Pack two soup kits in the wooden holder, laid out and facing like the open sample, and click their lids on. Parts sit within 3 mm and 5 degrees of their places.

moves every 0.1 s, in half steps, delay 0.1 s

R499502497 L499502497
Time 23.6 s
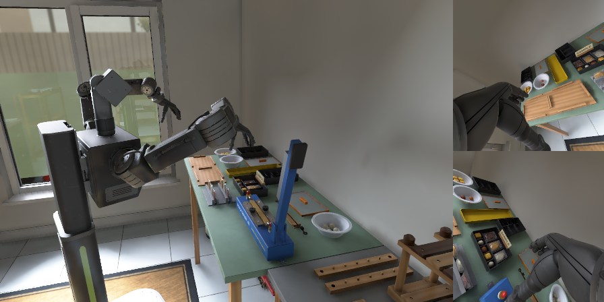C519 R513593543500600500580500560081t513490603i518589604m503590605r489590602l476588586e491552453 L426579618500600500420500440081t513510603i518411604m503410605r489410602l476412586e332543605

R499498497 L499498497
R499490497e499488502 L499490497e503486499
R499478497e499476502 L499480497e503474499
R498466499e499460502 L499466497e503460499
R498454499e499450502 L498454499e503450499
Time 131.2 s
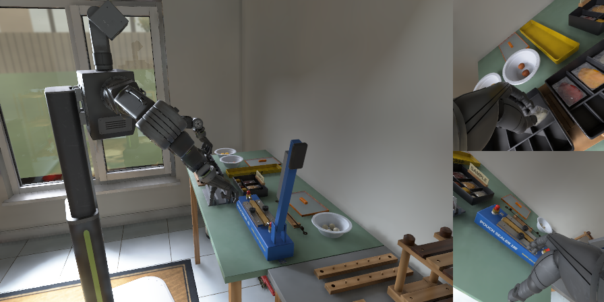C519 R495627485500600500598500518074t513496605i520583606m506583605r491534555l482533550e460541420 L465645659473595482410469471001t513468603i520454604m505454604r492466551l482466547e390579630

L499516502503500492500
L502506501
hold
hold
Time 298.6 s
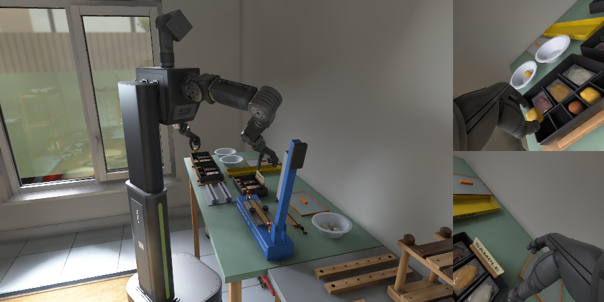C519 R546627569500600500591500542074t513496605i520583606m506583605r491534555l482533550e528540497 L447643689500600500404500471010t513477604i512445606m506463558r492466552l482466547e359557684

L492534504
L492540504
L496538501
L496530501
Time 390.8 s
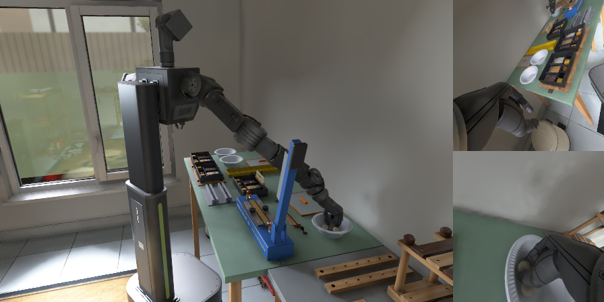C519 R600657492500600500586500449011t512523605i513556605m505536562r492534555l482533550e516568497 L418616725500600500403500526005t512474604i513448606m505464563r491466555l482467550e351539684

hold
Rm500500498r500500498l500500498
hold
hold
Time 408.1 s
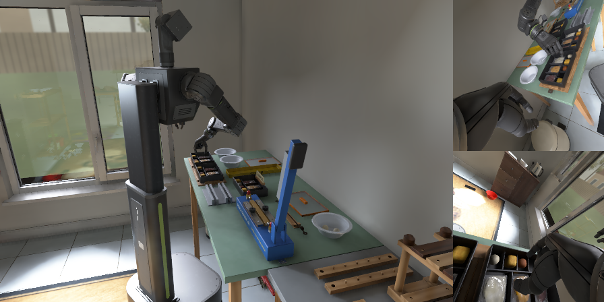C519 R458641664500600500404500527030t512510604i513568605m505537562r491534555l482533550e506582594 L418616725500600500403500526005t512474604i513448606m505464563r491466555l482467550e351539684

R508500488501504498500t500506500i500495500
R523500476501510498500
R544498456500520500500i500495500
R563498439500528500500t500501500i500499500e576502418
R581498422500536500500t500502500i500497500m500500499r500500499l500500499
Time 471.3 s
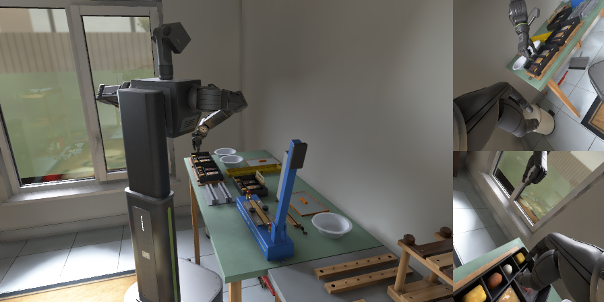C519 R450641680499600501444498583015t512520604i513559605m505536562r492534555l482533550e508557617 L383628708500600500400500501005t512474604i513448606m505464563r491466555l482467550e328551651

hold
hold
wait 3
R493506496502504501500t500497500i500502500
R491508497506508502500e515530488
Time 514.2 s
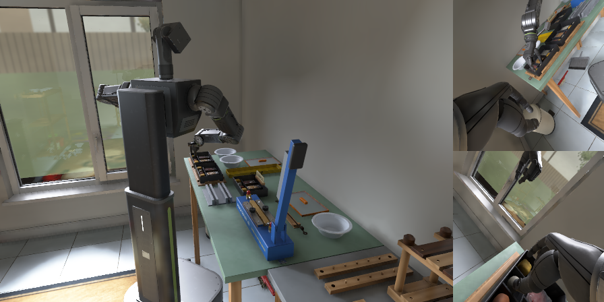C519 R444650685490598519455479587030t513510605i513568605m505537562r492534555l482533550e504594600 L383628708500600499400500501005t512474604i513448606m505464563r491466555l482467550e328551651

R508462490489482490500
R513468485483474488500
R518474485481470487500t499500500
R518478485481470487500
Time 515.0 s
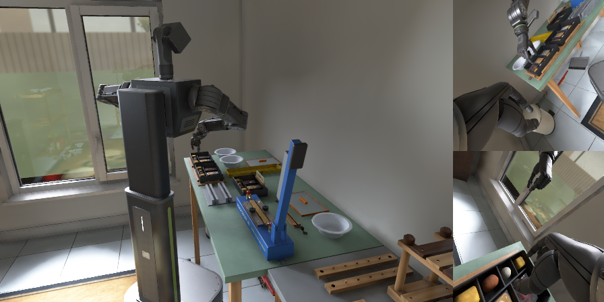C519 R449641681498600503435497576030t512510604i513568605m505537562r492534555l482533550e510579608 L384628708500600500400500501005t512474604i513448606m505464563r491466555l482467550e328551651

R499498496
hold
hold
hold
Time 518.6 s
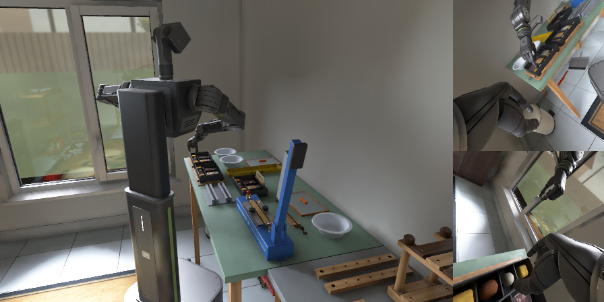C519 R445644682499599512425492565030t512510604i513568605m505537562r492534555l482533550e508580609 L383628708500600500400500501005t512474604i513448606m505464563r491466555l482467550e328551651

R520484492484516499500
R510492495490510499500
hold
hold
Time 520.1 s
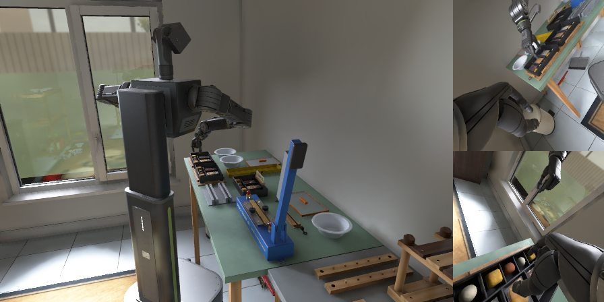C519 R452642670500600495432504573035t512507604i513572605m505537562r492534555l482533550e517577605 L383628708500600499400500501005t512474604i513448606m505464563r491466555l482467550e328551651

R525520375479498499500
R518528394481496500500
R512536420485498501500
R506540451489498501500
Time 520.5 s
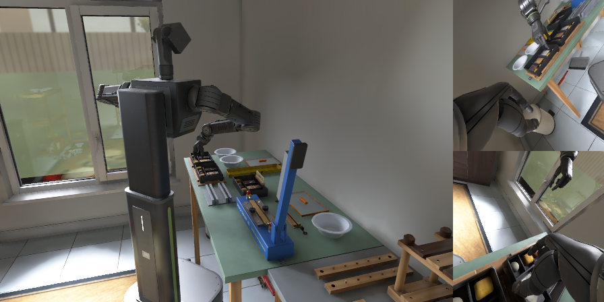C519 R456645651500599485432511572035t512507604i513572605m505537562r492534555l482533550e526579597 L384628708500600500400500501005t512474604i513448606m505464563r491466555l482467550e328551651

R502538475
R499528491
R498518499
hold
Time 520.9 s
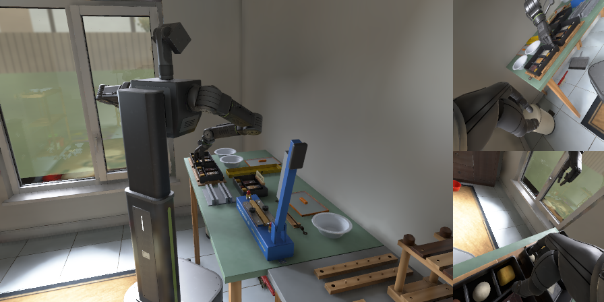C519 R457651645499598480431514571035t512507604i513572605m505537562r492534555l482533550e527581594 L383628708500600499400500501005t512474604i513448606m505464563r491466555l482467550e328551651

R497506501
hold
R499502502
hold
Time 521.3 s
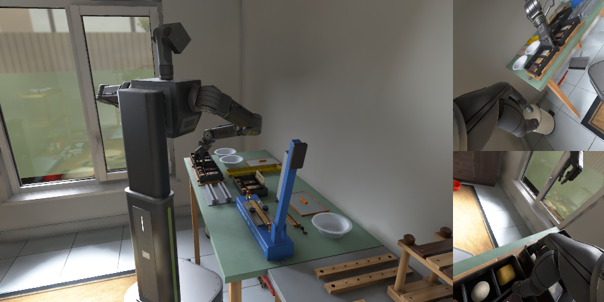C519 R458652646499598480431514571035t512507604i513572605m505537562r492534555l482533550e527582594 L383628708500600500400500501005t512474604i513448606m505464563r491466555l482467550e328551651

hold
R497500497
R496496494
R495482496
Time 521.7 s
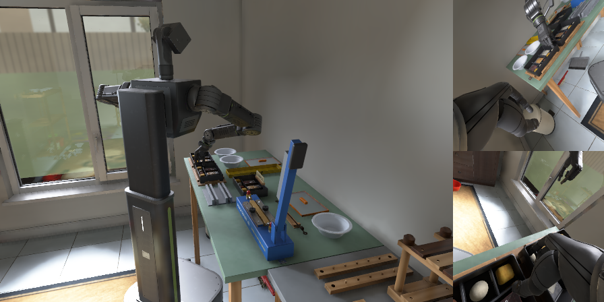C519 R458652646499598480431514571035t512507604i513572605m505537562r492534555l482533550e527582594 L383628708500600500400500501005t512474604i513448606m505464563r491466555l482467550e328551651

R494470500501500498500e513474504
R491462522504500499500
R484464549509500499500
R476472578513502500500
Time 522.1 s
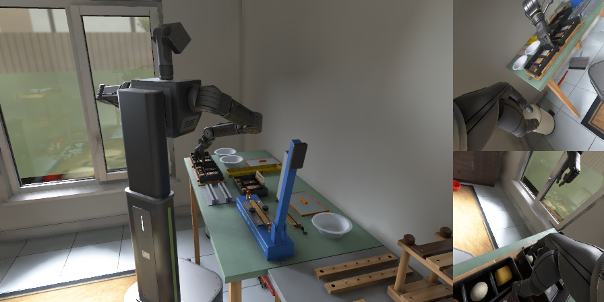C519 R458648647500598481431514571035t512507604i513572605m505537562r492534555l482533550e528579595 L383628708500600500400500501005t512474604i513448606m505464563r491466555l482467550e328551651

R471478600517502499500
R470482610519502500500
R470484610520502498500
R473484601518502497500
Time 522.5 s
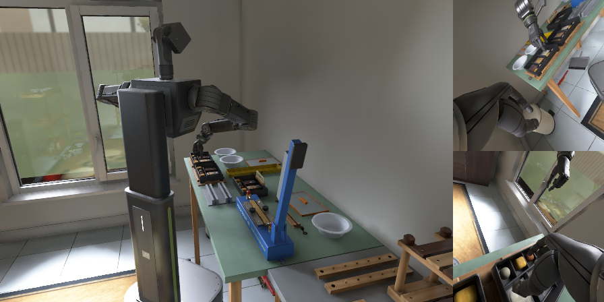C519 R454644661500599488431508572035t512507604i513572605m505537562r492534555l482533550e521578602 L383628708500600500400500501005t512474604i513448606m505464563r491466555l482467550e328551651

R473486586517502499500
R480490567513502500500
R484494547511502499500
R489498526
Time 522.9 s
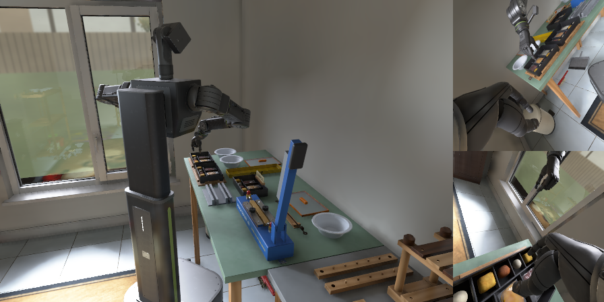C519 R450641677500600497432502573035t512507604i513572605m505537562r492534555l482533550e513577608 L383628708500600500400500501005t512474604i513448606m505464563r491466555l482467550e328551651

hold
R495500503
hold
hold
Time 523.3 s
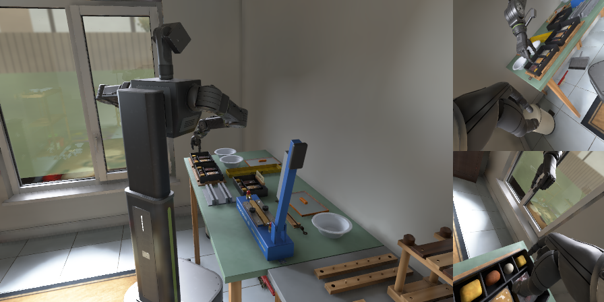C519 R450641681500600500433500574035t512507604i513572605m505537562r492534555l482533550e510577610 L383628708500600500400500501005t512474604i513448606m505464563r491466555l482467550e328551651

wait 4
Re503512492
Re496540480
Re484568465
R497502497e472584457
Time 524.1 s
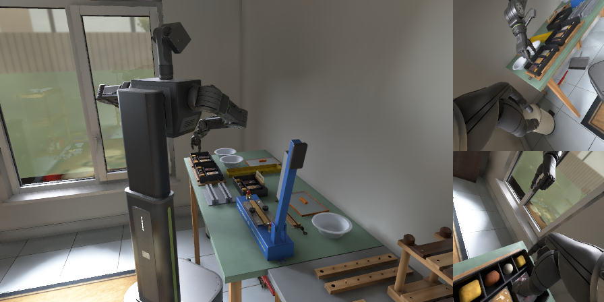C519 R450640681500600500433500574035t512507604i513572605m505537562r492534555l482533550e510579609 L383628708500600499400500501005t512474604i513448606m505464563r491466555l482467550e328551651

Re458588454
Re447584455
Re438576458
Re429568461
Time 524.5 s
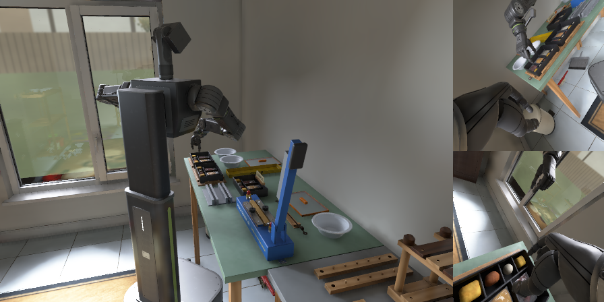C519 R449640681500600500432500574035t512507604i513572605m505537562r492534555l482533550e504592602 L383628708500600500400500501005t512474604i513448606m505464563r491466555l482467550e328551651

R502502494t500496500i500503500e434554465
R515504488501502498500i500504500e473534472
R532504479501504498500t500496500e523512476
R556504466501506498500e563502468
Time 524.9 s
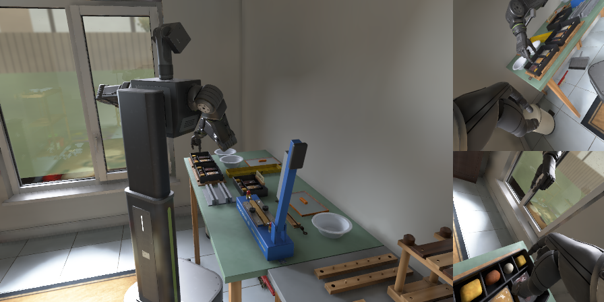C519 R450641680500600499433500574039t512504604i513575605m505537562r492534555l482533550e493603596 L383628708500600499400500501005t512474604i513448606m505464563r491466555l482467550e328551651

R579504453500506500500
R600504441500508500500
R611506434500508500500
R618506430500510500500
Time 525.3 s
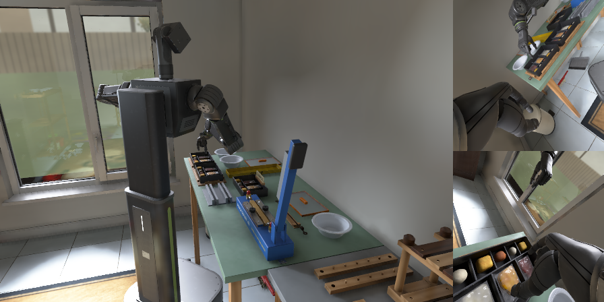C519 R462641674500600500435500576041t512502604i513576605m505537562r492534555l482533550e503604588 L384628708500600499400500501005t512474604i513448606m505464563r491466555l482467550e328551651

R621506428500510500500
R621506427498510499500
R622506425498510499500
R620506424498510499500
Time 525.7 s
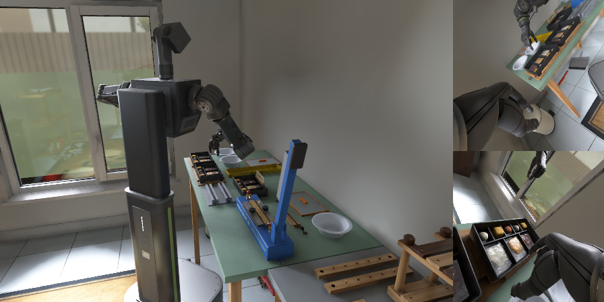C519 R481642663500600500440499580041t512502604i513576605m505537562r492534555l482533550e516605574 L383628708500600500400500501005t512474604i513448606m505464563r491466555l482467550e328551651

R621506422500510500500
R618506419498510499500
R614506416499510497500
R611506413499510497500
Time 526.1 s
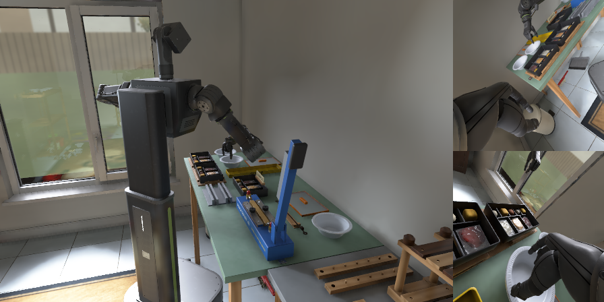C519 R501643651499600500444499583041t512502604i513576605m505537562r492534555l482533550e526603559 L383628708500600500400500501005t512474604i513448606m505464563r491466555l482467550e329551651

R609506408500510500500
R606506404500510500500
R602506401500510500500e530456411
R599506398498510499500e524454415
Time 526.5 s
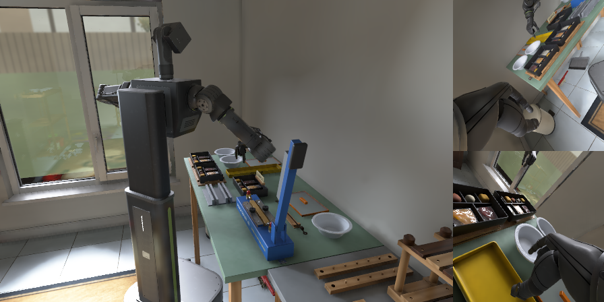C519 R519643636500600501449499586041t512502604i513576605m505537562r492534555l482533550e534596542 L383628708500600500400500501005t512474604i513448606m505464563r491466555l482467550e329551651

R597506393498508499500
R592506389498508499500
R590506389499510497500
R585506385499510497500
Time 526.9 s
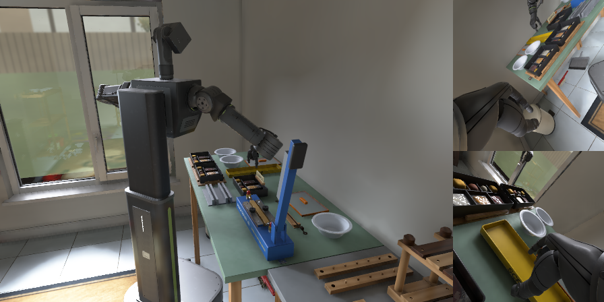C519 R535644620499600500453499588041t512502604i513576605m505537562r492534555l482533550e538587527 L383628708500600500400500501005t512474604i513448606m505464563r491466555l482467550e329551651

R582504382499510497500
R579504377498510499500
R574502373498510499500
R571502370498510499500e499434453
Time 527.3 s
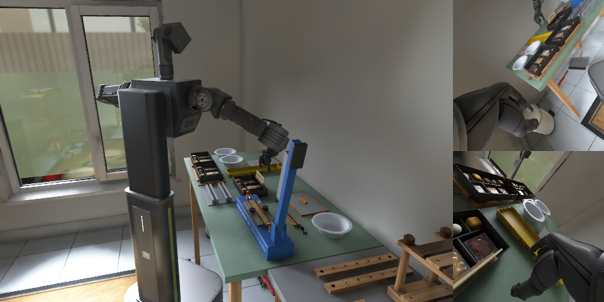C519 R549645601500600500458500591041t512502604i513576605m505537562r492534555l482533550e540573514 L383628708500600500400500501005t512474604i513448606m505464563r491466555l482467550e329551651

R565502368500508500500e487456456
R563502369500508500500e475486456
R563502367500508500500e465508454
R563504367500510500500e463520460
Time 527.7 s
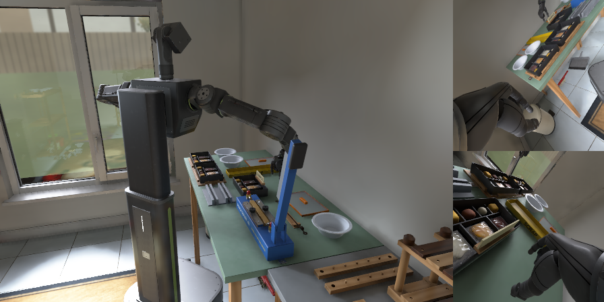C519 R562645582500600501462499593042t512502604i513576605m505537562r492534555l482533550e539562505 L383628708500600500400500501005t512474604i513448606m505464563r491466555l482467550e329551651

R561504367497510501500e471524473
R560504370497510501500e480522485
R557504373497508501500e489520496
R551504384500508500500e498520506
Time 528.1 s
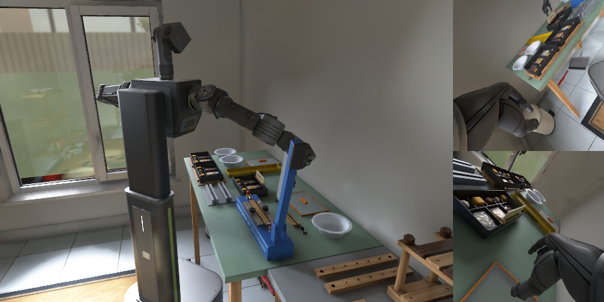C519 R573646561500600501467499594042t512502604i513576605m505537562r492534555l482533550e532565498 L383628708500600500400500501005t512474604i513448606m505464563r491466555l482467550e329552651

R542504400499506502500
R530504423499506502500
R516504446
R503502467
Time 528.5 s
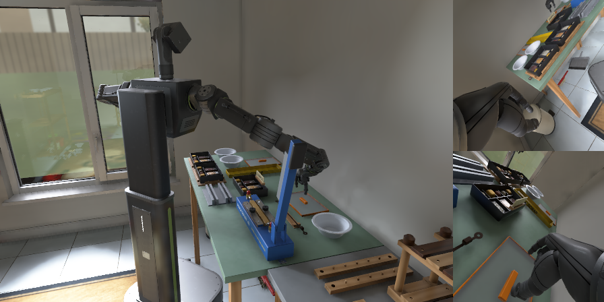C519 R583646545500600501471499596042t512502604i513576605m505537562r492534555l482533550e530567496 L383628708500600500400500501005t512474604i513448606m505464563r491466555l482467550e329551652

hold
hold
hold
hold
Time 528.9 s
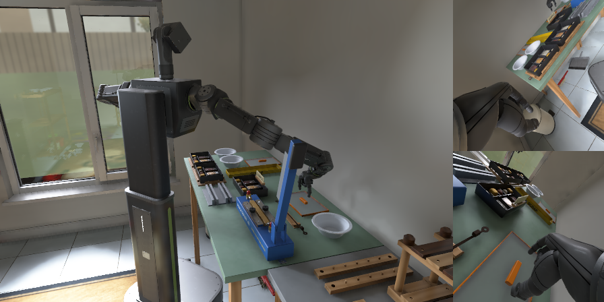C519 R584647541499600501472499596042t512502604i513576605m505537562r492534555l482533550e530567497 L383628708500600500400500501005t512474604i513448606m505464563r491466555l482467550e329552652

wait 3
R491510503
R492524504499500497500
R492542504
R492550504
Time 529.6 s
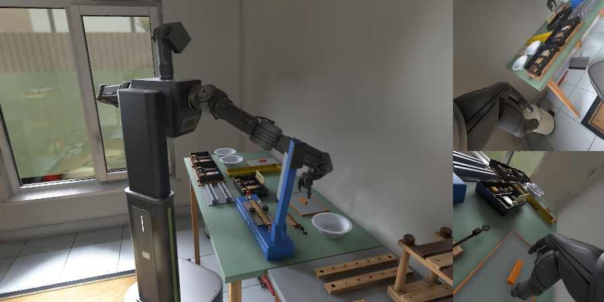C519 R585649541500600500472500596042t512502604i513576605m505537562r492534555l482533550e530568497 L383628708500600500400500501005t512474604i513448606m505464563r491466555l482467550e329551652

R491548501
R491538501
R491522501
hold
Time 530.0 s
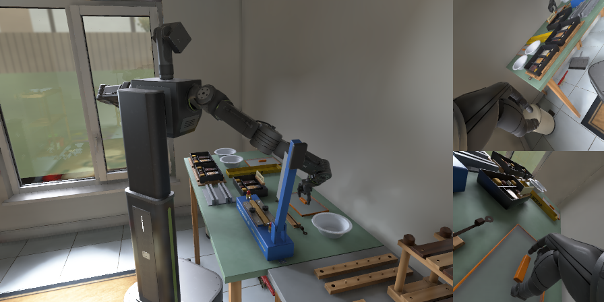C519 R585657542500600500472500596042t512502604i513576605m505537562r492534555l482533550e531574501 L384628708500600500400500501005t512474604i513448606m505464563r491466555l482467550e329551652

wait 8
R490496499
hold
hold
R490496499
hold
hold
hold
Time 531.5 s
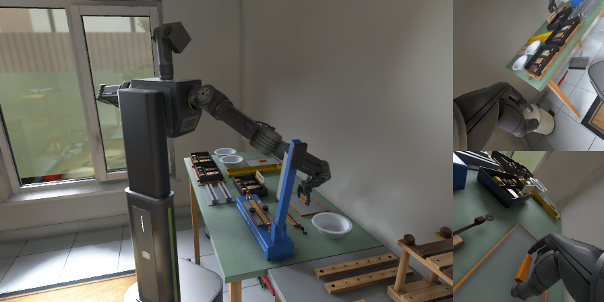C519 R584658542500600500472500596042t512502604i513576605m505537562r492534555l482533550e531575502 L383628708500600500400500501005t512474604i513448606m505464563r491466555l482467550e329551652

Rt501506500i500494500
Rt501511500i500488500
Rt500504500i500496500
Rt500508500i500492500m500500498r500500499l500500499
Rt500513499i501488499m500500497r500500497l501500498
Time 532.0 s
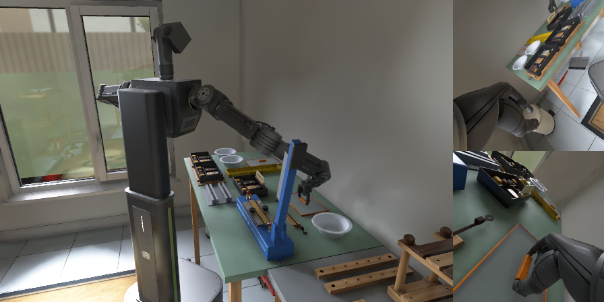C519 R584658542500600500472500596032t513508605i513569605m505537562r492534555l482533550e531575502 L383628708500600500400500501005t512474604i513448606m505464563r491466555l482467550e329551652

Rt501515498i501486498
Rt501516498i501485498m500500497l501500498
Ri501484498m500500497r500500498l500500498
Rr500500498
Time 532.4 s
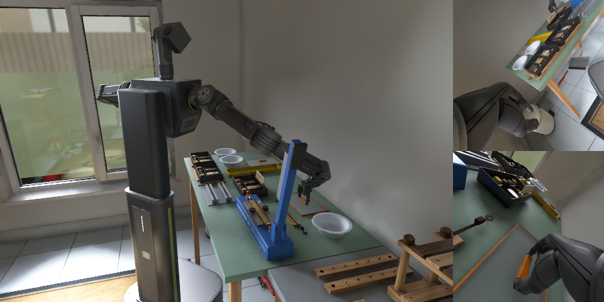C519 R584658542500600500472500596029t513510605i512568605m505537559r492534552l483533547e531575502 L383628708500600500400500501005t512474604i513448606m505464563r491466555l482467550e329551652

Rt501516498m500500497r500500498l500500498
hold
Rm500500498r500500498l500501498
R492494499m500500498r500500498
R492480499
R490462499e515476501
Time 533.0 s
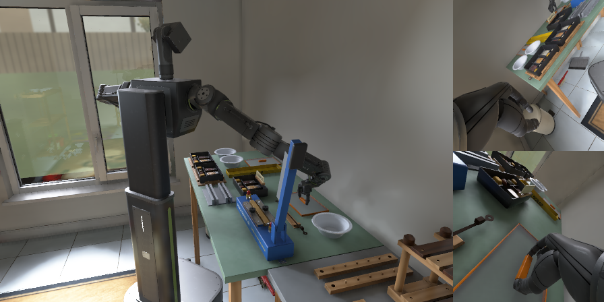C519 R584658542500600500472500596029t513510605i512567605m505537555r492534549l482534544e531575502 L383628708500600500400500501005t512474604i513448606m505464563r491466555l482467550e329551652

R489434501m500501499r499501499l500501499
R482414509
R468402534e497466478
R453404560e484492480
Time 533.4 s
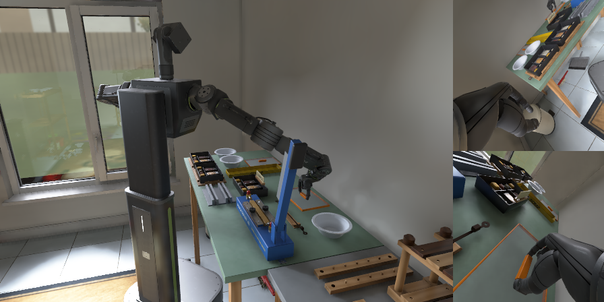C519 R585650542501600500472501596030t513510605i512567605m505537553r492534548l482535544e531568498 L384628708500600500400500501005t512474604i513448606m505464563r491466555l482467550e329552651

R437424587r500501499e478520489
R427448604e486538504
R422472615e503534518
R418486620502502501500
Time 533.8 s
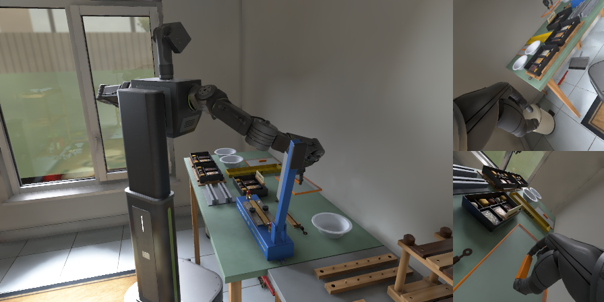C519 R577637554501600499472501596030t513510605i512567605m505538553r491535547l482535543e525568492 L383628708500600500400500501005t512474604i513448606m505464563r491466555l482467550e329552652

R413494621
R408498617
R401500613e553480543
R395500606
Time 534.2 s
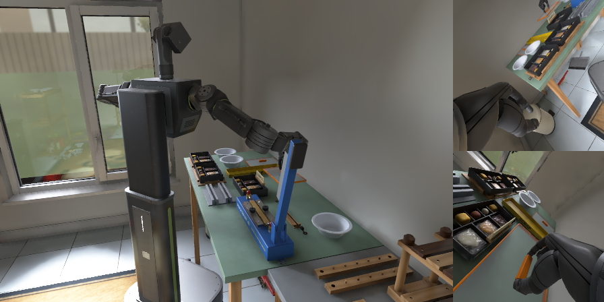C519 R565635573501600499473501596030t513510605i512567605m505538553r491535547l482535543e527570495 L384628708500600500400500501005t512474604i513448606m505464563r491466555l482467550e329551652

R387500597499502502500
R380498589
R377500579e551486557
R373502572502502501500e529524552
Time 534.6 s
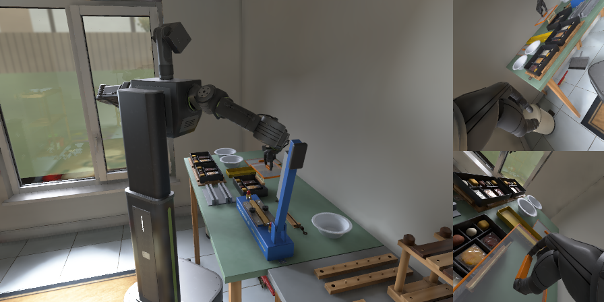C519 R548635590501600499473501596030t513510605i512567605m505538553r491535547l482535543e535566501 L383628708500600500400500501005t512474604i513448606m505464563r491466555l482467550e329552651

R368502566e508562547
R363502562
R361500557
R358500552
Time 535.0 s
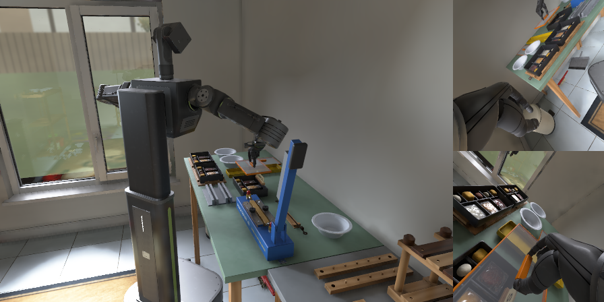C519 R529635602501600499474501597030t513510605i512567605m505538553r491535547l482535543e537572508 L384628708500600500400500501005t512474604i513448606m505464563r491466555l482467550e329551651

R358500547
R356500545500502500500
R355500542
R356500541
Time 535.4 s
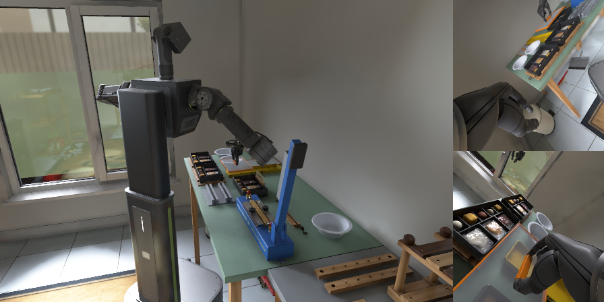C519 R507635610501600499475501597030t513510605i512567605m505538553r491535547l482535543e528592515 L383628708500600500400500501005t512474604i513448606m505464563r491466555l482467550e329551651

R356500541
R361504538
R375514534502500501500
R394526528
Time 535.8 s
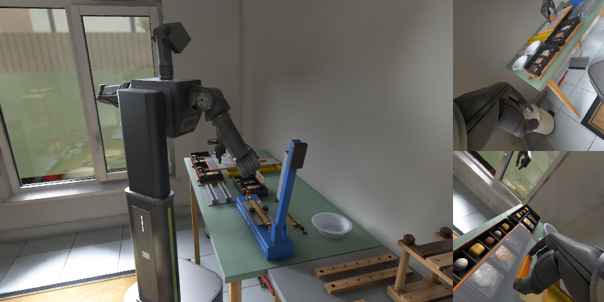C519 R484635617501600499475501597030t513510605i512567605m505538553r491535547l482535543e514608526 L383628708500600500400500501005t512474604i513448606m505464563r491466555l482467550e329551651

R429536518
R457540509
R480532502
hold
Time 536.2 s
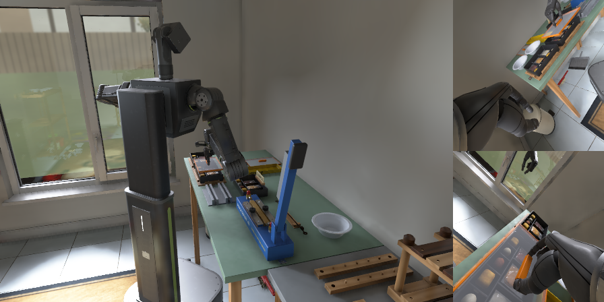C519 R471640621501600500476501597030t513510605i512567605m505538553r491535547l482535543e504615531 L383628708500600500400500501005t512474604i513448606m505464563r491466555l482467550e329551651

hold
hold
hold
hold
Rt500516498r500501500
